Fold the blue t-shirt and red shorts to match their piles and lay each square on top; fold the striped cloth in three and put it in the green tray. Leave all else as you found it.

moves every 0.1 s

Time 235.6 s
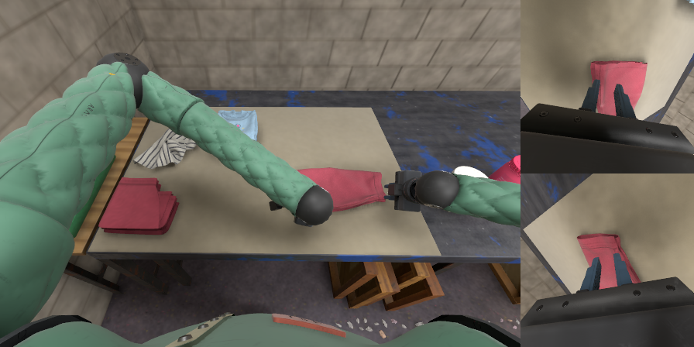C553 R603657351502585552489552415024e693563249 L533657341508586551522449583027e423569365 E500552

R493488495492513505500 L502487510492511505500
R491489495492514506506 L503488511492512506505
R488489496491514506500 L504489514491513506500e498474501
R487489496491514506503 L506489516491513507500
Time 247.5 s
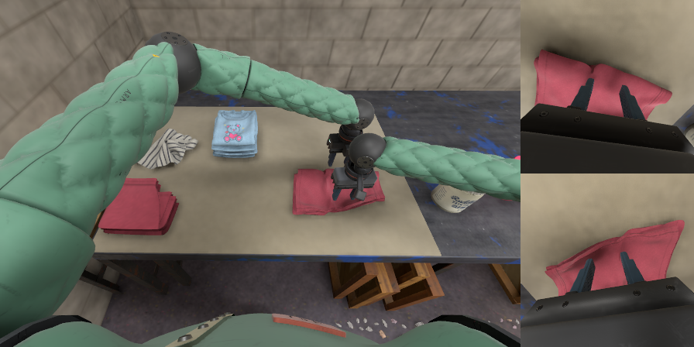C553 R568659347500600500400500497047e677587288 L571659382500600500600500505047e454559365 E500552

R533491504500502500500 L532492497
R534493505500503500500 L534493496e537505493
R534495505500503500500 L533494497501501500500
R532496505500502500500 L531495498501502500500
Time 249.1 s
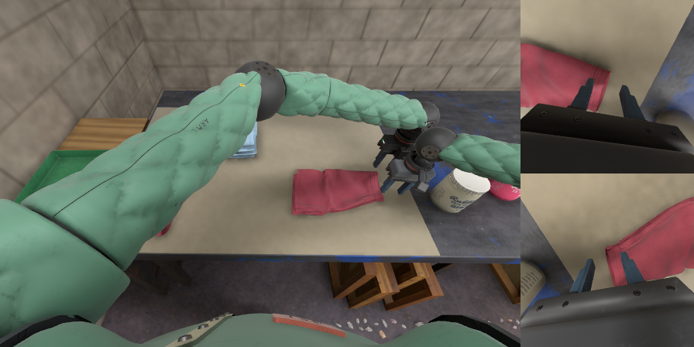C553 R608660353492600501401492508047e689569260 L610660381492600501600508497047e496567352 E500552

hold
hold
hold
R499503499 L498503499500500501500
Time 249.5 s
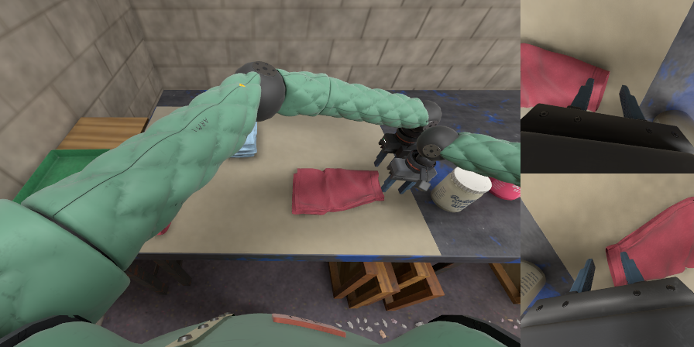C553 R608659353492600500401492508047e690569260 L610659381492600501600508497047e496567352 E500552

R498507500 L498507499500501501500
R497512500e497505509 L497512499
R496514501 L496514500500501500500
R496516501 L496516500500502500500
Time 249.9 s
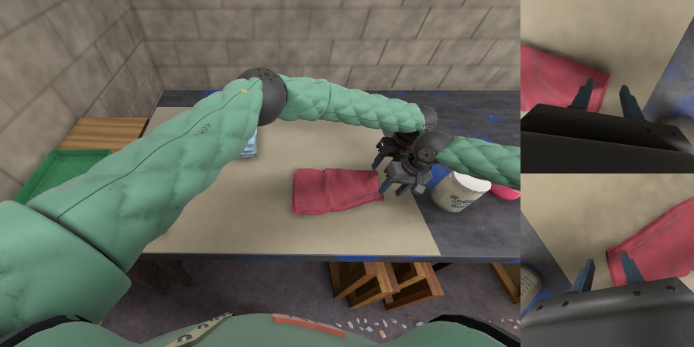C553 R607664354492600501401492508047e689571262 L610664381491600500600509496047e496571352 E500552

R495518500 L496517500
R496517500 L496517500500502500500
R496516500501500501500 L496516500500502500500
R497513500 L496512500
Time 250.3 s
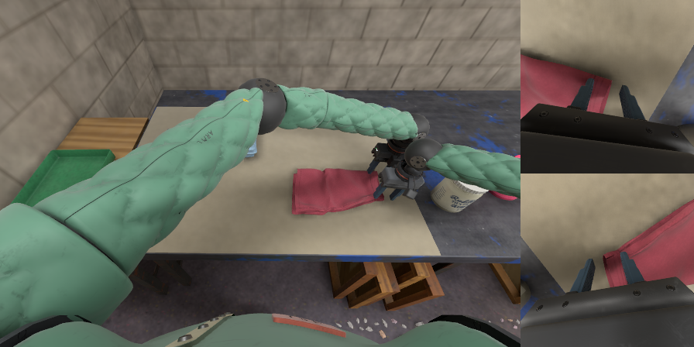C553 R606672354491600501401491508047e688574264 L609672382491600500599509493047e497575351 E500552

R497509500 L497509499500501500500e508517492
R498504500 L498505499e507515492
hold
L498501499
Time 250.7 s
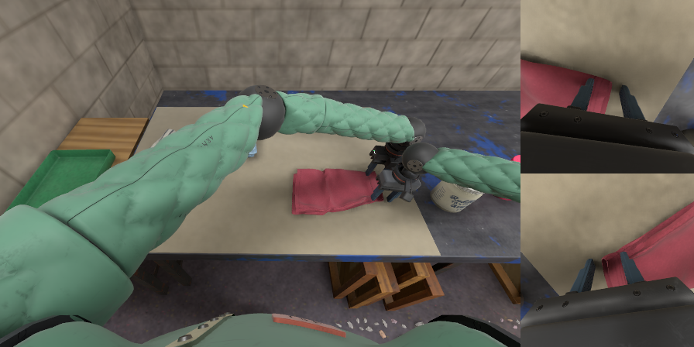C553 R605675355491600501401490508047e688575265 L608675382491600500599509493047e497579350 E500552

hold
R499500499500500500494 L498501499500500500493
R498500499 L497501499500500501500
R497500500500500501488 L495501499500500502493
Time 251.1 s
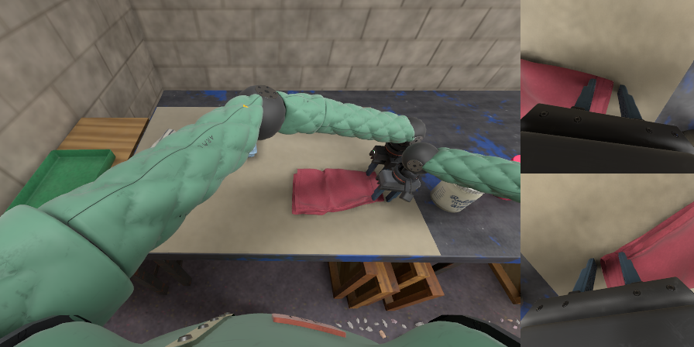C553 R605674355490599501401490508035e688575265 L608674382490599500599510493035e497578350 E500552

R496500500 L495501499
R497500499500500502492 L495501499501500501495
R496500499500500502500 L495501500501500502500e507511493
R496501499500500502495 L495501500500500502492e509514493
